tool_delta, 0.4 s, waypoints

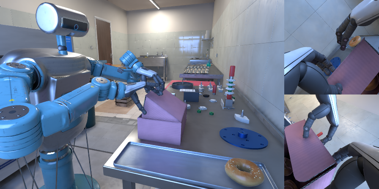R 36 208 663, 66 74 14, 63 -65 43, 88, tips 16 -5 125, 21 97 126, 4 99 125. L 53 196 775, 25 95 -16, -81 30 51, 33, tips 16 -28 122, 21 -74 125, 4 -78 124. Base. Camera 380, 0 26 97, 100 2 0

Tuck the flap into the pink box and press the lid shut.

R459506457500500500501t500499500i499502499m500500500 L498504533508500500545t498533501i501482500m500492502 B500500500
